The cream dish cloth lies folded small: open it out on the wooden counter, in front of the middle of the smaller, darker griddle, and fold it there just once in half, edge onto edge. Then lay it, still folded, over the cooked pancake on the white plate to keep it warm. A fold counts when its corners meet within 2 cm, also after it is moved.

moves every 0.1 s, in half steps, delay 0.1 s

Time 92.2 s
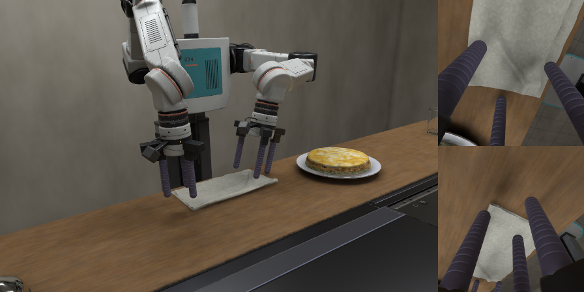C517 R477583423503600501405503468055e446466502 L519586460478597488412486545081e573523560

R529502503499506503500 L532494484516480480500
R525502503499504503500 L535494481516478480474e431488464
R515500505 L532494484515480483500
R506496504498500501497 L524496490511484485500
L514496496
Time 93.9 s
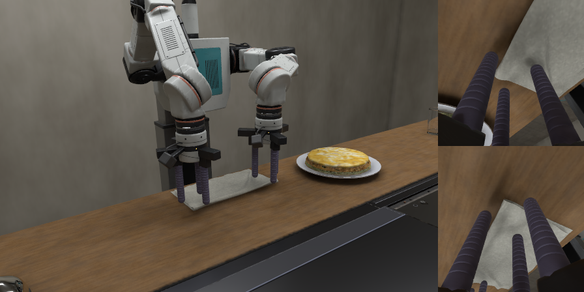C517 R483588424500600500404500471052e453470502 L529588454498600501402498522052e552518550

R502512506500500500490 L502510506498500501490
L500504504
R502502506500500500490 L499504503499500498483
R504504505500500500490 L496504502
R505504507500500500490 L496504500500500500490
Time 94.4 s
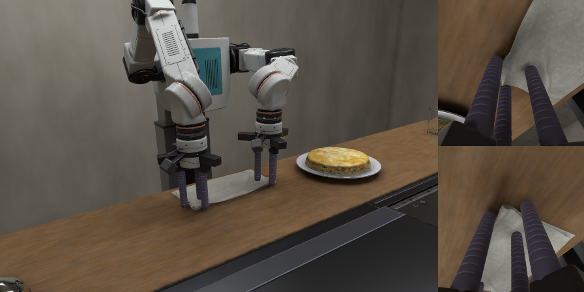C517 R483591424500600500405500470042e454472501 L528590454498600501402498522032e552519549

R506502510500500500490 L493504499
R508502510499500498490 L491504499498500501490
R508502510499500498490 L489504500
R508502510500500500490 L493504499499500498494
R508502510500500500493 L491506499500500500494
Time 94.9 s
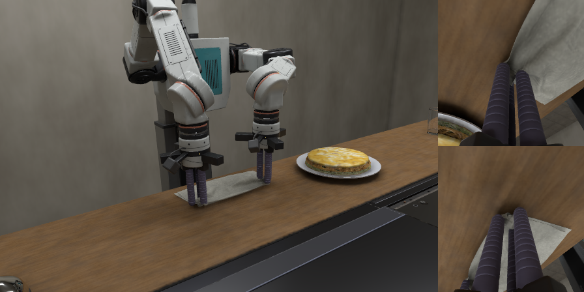C517 R484591426500600500405500470014e454471502 L527590453498600501403498522012e550519549

R506502508500500500494 L491506499
R505504507499500498495 L492504501
R505502507499500498495
L496506502
hold
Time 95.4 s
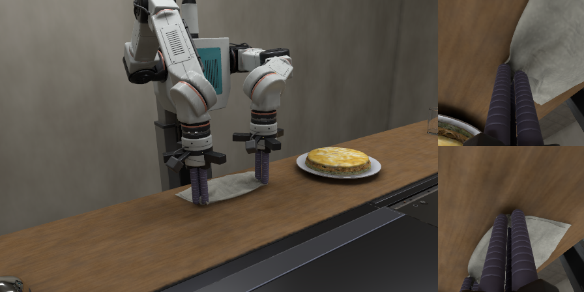C517 R486591427500600500405500470009e455470503 L525590452498600501403498522009e547519548

hold
hold
R498482512 L496484510e510500504
R495460519 L494462516e519488505
R493436525 L495440519e521476509
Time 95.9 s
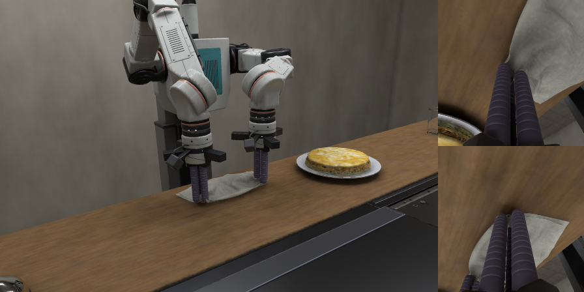C517 R486589428501600500405501470009e455469504 L524589453498600501403498522009e548519548

R494424528 L495426524
R501420532 L499422529
R507418532 L508420529
R514416533 L515416531e526462515
R519416535 L519414535e529464518
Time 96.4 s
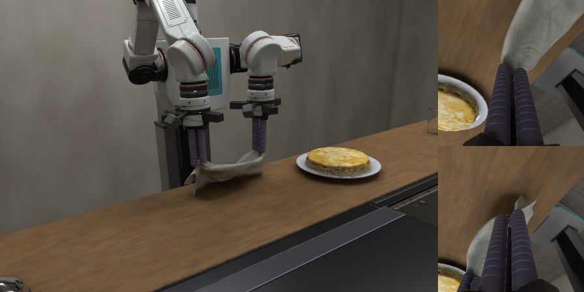C517 R486568435501600499405501470009e452455514 L525568459498600500402498522009e557508552

R534424544 L534424544e541464526
R551436550 L551436550e555470538
R568456554 L571456555e563480543
R582474557 L582474557e566486548
R585482558 L587484557e565496553
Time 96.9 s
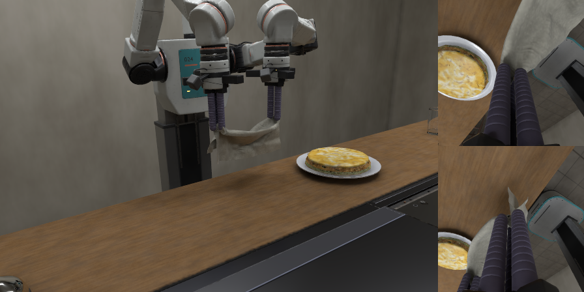C517 R500551448500600500405500470009e455446526 L538551471498600500402498522009e573498562

R585482558 L586484560e564502554
R583480559 L584482560e558500556
R581482559 L583484559e552500556
R580488556e529516507 L581488555e546502552
R578492552e517516489 L577492550e541506550
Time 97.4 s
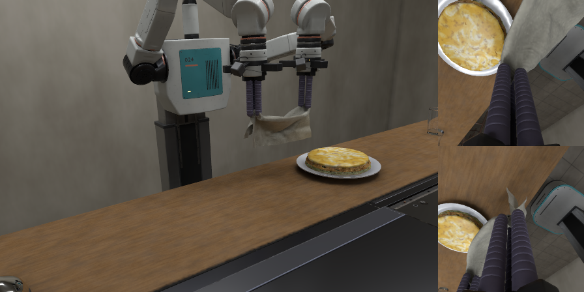C517 R524546463500600499405500470009e466446536 L563547487498600500403498522009e592496579

R572498548e518520486 L572496548e537510547
R571502544e522524486 L571500544e532512545
R569502545e526526485 L569502545e529512542
R565502542e526528485 L565502542e525512539
R551502533e521526483 L551502533
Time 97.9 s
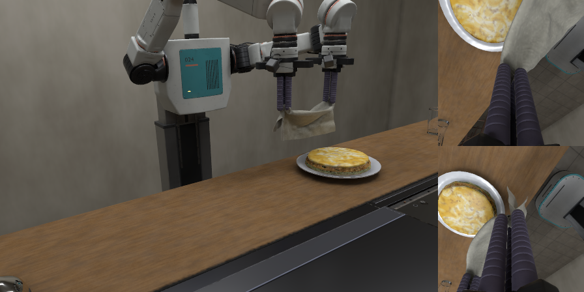C517 R545547476500600500405500470009e471450535 L584547499498600500403498522009e603498594

R533502521e517522489 L533500523
R513498510e512514493 L514500512
L502498504
hold
hold
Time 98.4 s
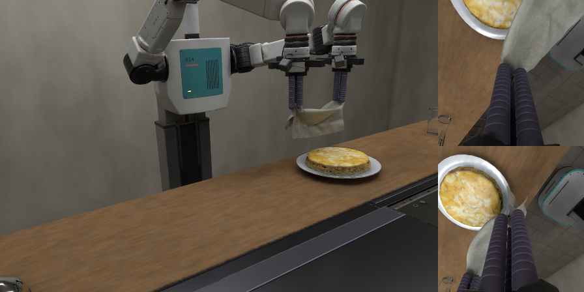C517 R552547480500600500405500470009e473453534 L591548503498600501403498522009e606499599

hold
hold
R496500500 L496498500
L493498499
hold
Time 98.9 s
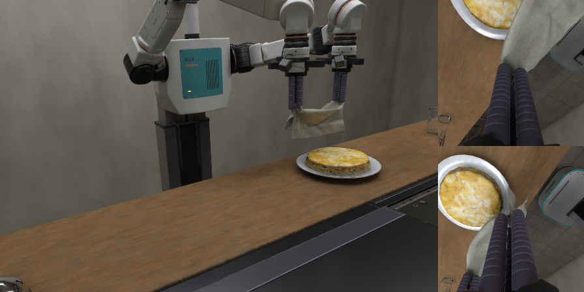C517 R552547479500600500405500470009e473453534 L590548503498600501403498522009e606499599

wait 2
R496498502
hold
R496500500 L497500499
R497516497 L498516496499500498500
R497536493499500498500e505520476 L500536494
R502548484e502528462 L506546489497500499500
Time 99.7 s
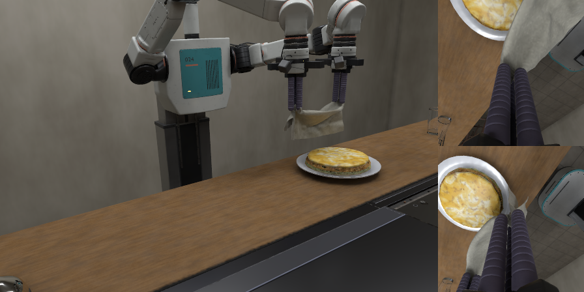C517 R551549479500600500405500470009e474454533 L590549503498600500403498522009e606500599

R508548477497500497500e509536464 L509546481
R512542471e518540471 L514542472
R516534465497500497500 L518536466497500499500
R521532461 L523530462
R521532463498500496500 L523532462e481530460
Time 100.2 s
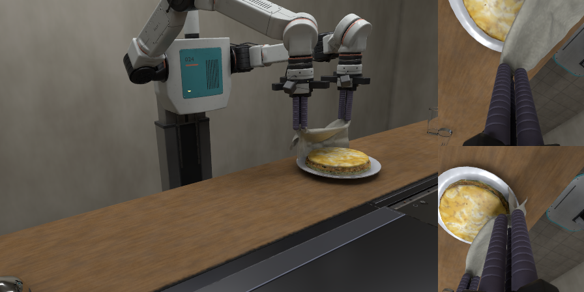C517 R554561472502600498405501470009e476462525 L594562496498600499402499522009e605507595

R521530463498500494500 L521530463497500497500
R519528464 L520528466497500497495
R519528468497500497500 L519526468
R517528469 L517528469
R514526472497500497500 L514526472497500497500
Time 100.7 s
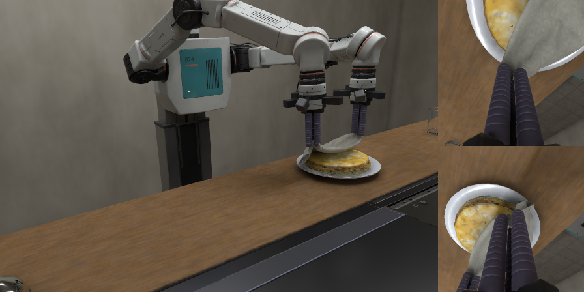C517 R561571461504600497405503470009e481475519 L601571485499600498403500522009e600513586

R512524476 L513522475
R510520478497500497500 L511518480e480522472
R509518481497500497500 L509518481497500499500
R504510490 L504512490
hold
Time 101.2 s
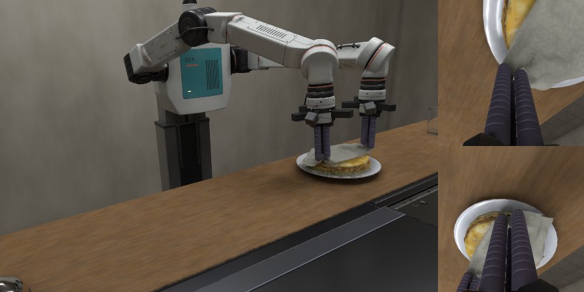C517 R565578454506600495405504470009e485487516 L605578478500600496403501522009e595517579

hold
hold
hold
hold
R489480511 L491478510
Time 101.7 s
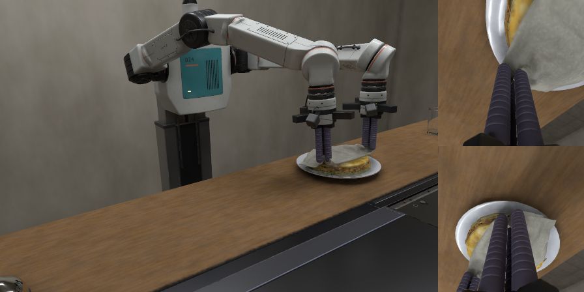C517 R566578454506600494405504470009e485488515 L605578478500600496403501522009e595517579

R482460520 L485458521
R478442531 L478442531
R475438539 L474438537e514476524
R469434545 L471436545e517478525
R465434551 L465436551e519474535
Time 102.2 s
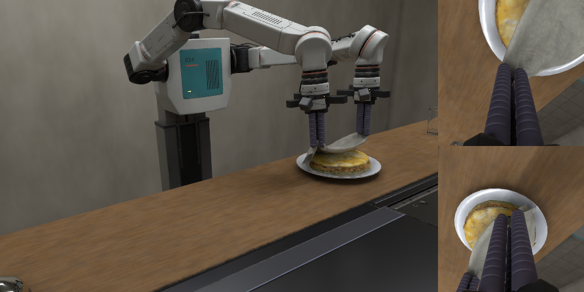C517 R562567460507600494405505470009e481474520 L602568484501600495403502522009e600511586

R460440560 L459440558e520468544
R456450566 L456448566e520474542
R454460567 L454460567e519480544
R456478566 L456476566e517484545
R463502557 L461500557e515500535
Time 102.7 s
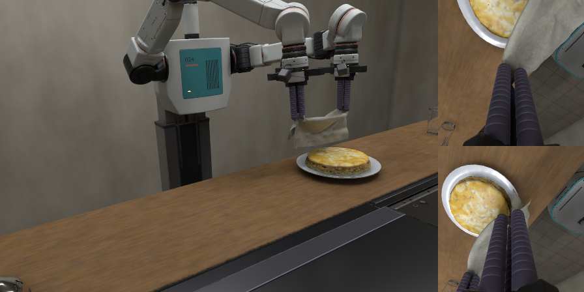C517 R551553476507600494405505470009e471452532 L592553501501600495403502522009e607504600

R472522542 L470522543
R488538518 L485540517
R500548496 L501548493
R512548476 L512548476
R518544464 L518544466e493532473
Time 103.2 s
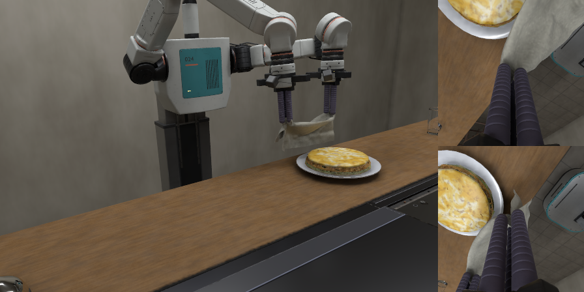C517 R547560485506600494405504470009e469449536 L587560509500600496403501522009e610506606

R521540463499500498500 L521540463e490536465
R521540463 L521538463
R521536461 L521536463
R522532460 L522534460
R524526460 L523526458
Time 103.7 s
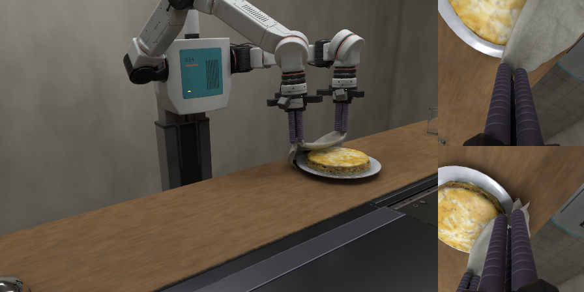C517 R553572474506600495405504470009e476461527 L593572498500600496403500522009e607513598

R525520457 L525520457e479520455
R523512458 L526510459e477518455
R522506460 L524506460e474512459
R522502460 L522500460e472506453
R522500458 L522498460e467508451
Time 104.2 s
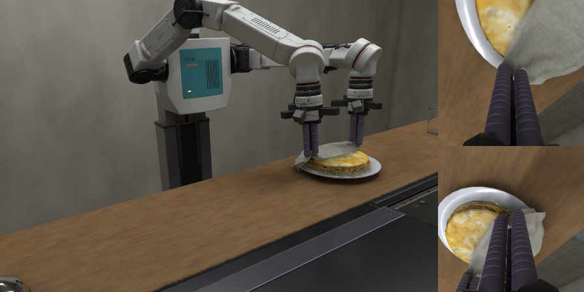C517 R560577462506600495405505470009e482475520 L600578486500600496403500522009e601517588

R519502464 L521498463
R517500469 L515500470
R508498484 L508498484
hold
hold
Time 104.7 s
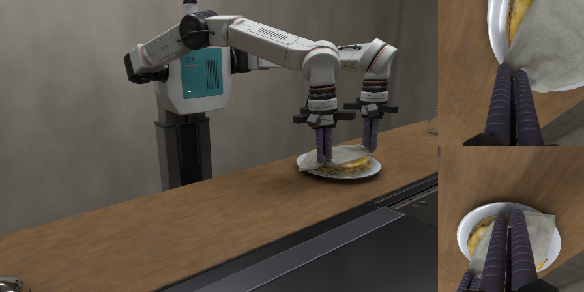C517 R566578453506600495405505470009e485489515 L606578477500600496403501522009e594517578

hold
hold
hold
R496500502
R494500502 L496498500
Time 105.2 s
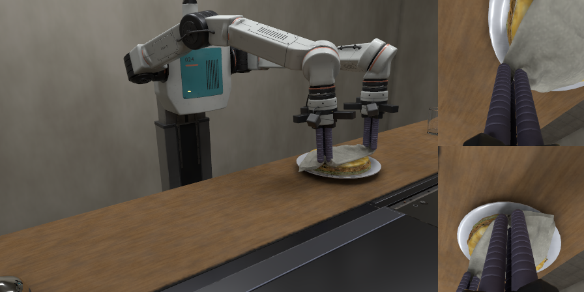C517 R566578453507600494405505470009e485489515 L606578477500600496403501522009e595517578

R494498502
hold
hold
hold
R494500502500500500510 L499498503500500500510
R494500500500500500518 L499500503500500500518
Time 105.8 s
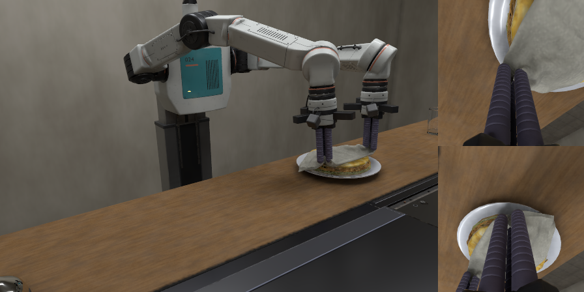C517 R566578453507600494405505470009e485488515 L606578477500600496403501522009e594517578

R495500498 L501500502
R494500496500500500529 L503498501499500498520
R494498496 L504498500
R492496497499500498506 L505496502500500500506
R492494497 L503494503
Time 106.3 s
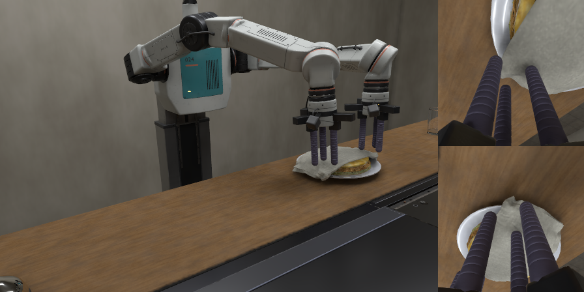C517 R565579452506600494405504470038e485490515 L607579477500600495403501522038e594517578

R492488497500500500504 L501488502500500500504
R492476497 L501474502
R488462498500500500508 L502460506500500500508
R479450502 L507450517
R467448505500500500505 L507450527500500500506e509488511
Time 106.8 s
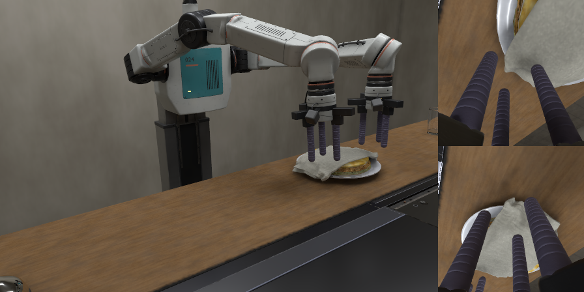C517 R564574450507600494405505470056e484487515 L609574477500600496402501522056e594515578

R447458509 L504466546e524498527
R427472513503500503508 L499488561503500501507
R412474517 L500496572
R401474518504500505507 L499498581503500501507
R397472519504500505500 L499496585505500502500e532504567
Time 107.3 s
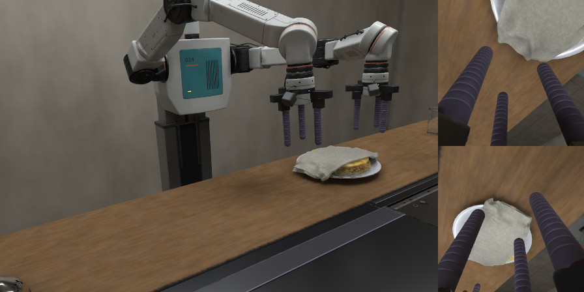C517 R549564453506600495405504470069e473467517 L611567491500600496402501522069e604512592

R397474519504500505507e438446502 L498496583505500502507e527506565
R401474518504500505500e439454504 L497498581e524504564
R406476518504500505505e444462506 L498498579503500503505e520502563
R418478517 L500498567503500503500e514500548
R434482513502500506500 L500498552e509502537
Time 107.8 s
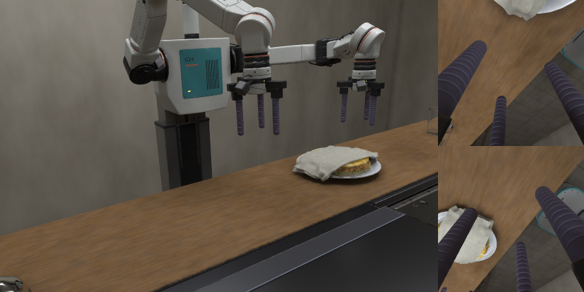C517 R522557458502600498405502470089e454450521 L611567513499600498403499522088e612512613

R455488506 L498498536503500501500
R471492503 L498500522
R484496502 L498500512
R494498500
hold
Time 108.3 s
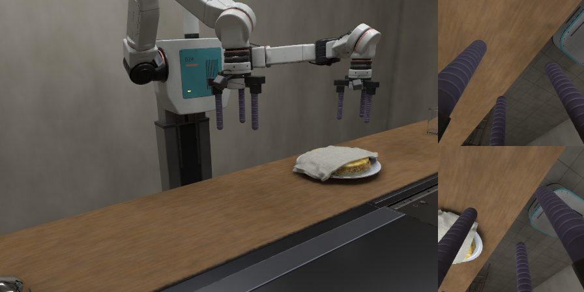C517 R511554461500600499405500470089e447445523 L612567522498600500402498522088e614512621

hold
hold
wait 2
R498496501
hold
hold
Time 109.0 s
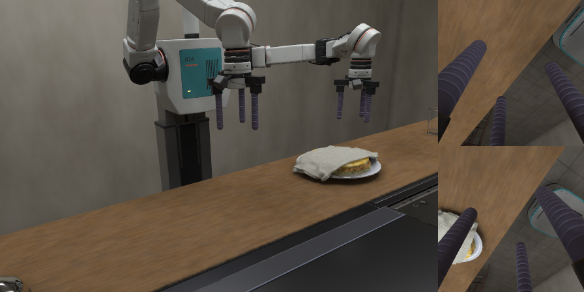C517 R511554461500600499405500470089e448445523 L612567522498600500402498522088e614512621

hold
hold
hold
hold
hold
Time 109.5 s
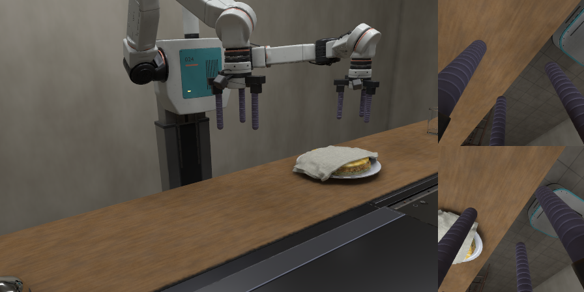C517 R511554461500600499405500470089e448445523 L612567522498600500402498522088e614512621

hold
hold
hold
hold
hold
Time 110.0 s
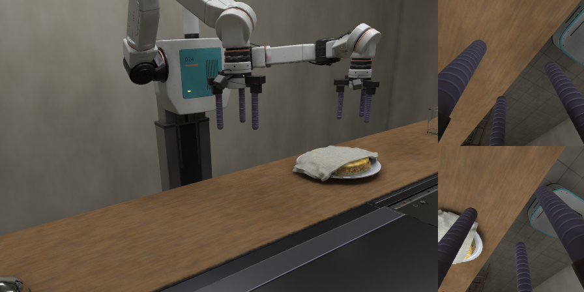C517 R511554461500600499405500470089e448445523 L612567522498600500402498522088e614512621

done
